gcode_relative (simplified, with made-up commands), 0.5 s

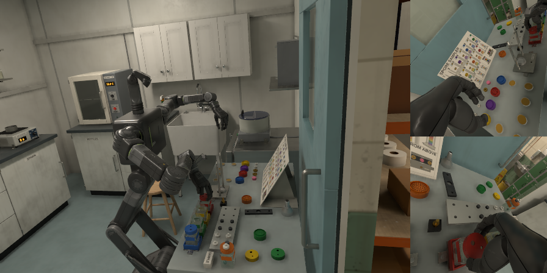R 341 -106 96, 0 0 -100, 77 -63 0, 48, tips 15 12 124, 24 75 125, 6 76 125, -10 43 56, -22 41 51. L 351 416 303, 0 0 -100, -77 64 0, 27, tips 15 -26 125, 24 -67 125, 6 -68 125, -10 -40 66, -21 -39 60. Base. Camera 720 -1376 867, -25 92 -32, 97 23 -10

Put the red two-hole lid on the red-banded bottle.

T1 G91 G1 X-1.1 Y0.7 Z0.1 A-0.1 B0.0 C10.1 S61.8
T1 M100 (thumb) -0.4 -11.3 0.5
T1 M100 (index) 0.3 12.1 0.6
T1 M100 (middle) 0.0 11.0 0.7
T1 M100 (ring) 0.1 -0.7 2.2
T1 M100 (little) 0.1 -1.5 2.0
T2 G91 G1 X0.0 Y0.0 Z0.0 A0.0 B0.0 C0.0 S27.0
